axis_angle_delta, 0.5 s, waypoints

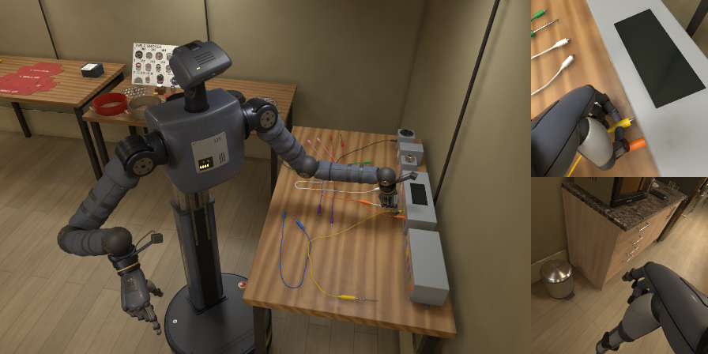R 440 -351 1083, 14 31 -94, 91 -42 0, 72, tips 15 -12 123, 15 106 124, 6 44 74, -10 40 66, -22 39 59. L 404 675 881, 48 -1 -88, 66 -65 37, 0, tips 18 -36 105, 19 -56 108, 7 -45 65, -10 -42 57, -22 -41 52. Base. Camera 1154 -481 2032, -66 45 -60, 56 83 -1

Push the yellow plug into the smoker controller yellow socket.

right position: 0.1 0.0 0.0; gripper: 7.2; thumb: 0.0 0.0 0.0; index: 0.0 0.0 0.0; middle: 0.0 0.0 0.0; ring: 0.0 0.0 0.0; little: 0.0 0.0 0.0
left position: 1.3 1.1 0.3; rotation: 0.49 -0.69 -0.54 0.2; thumb: 0.4 -2.4 -1.6; index: 0.6 2.4 -1.8; middle: 0.0 0.0 -0.1; ring: -0.1 0.0 -0.1; little: 0.0 0.0 -0.1
base: 0.0 0.0 0.0
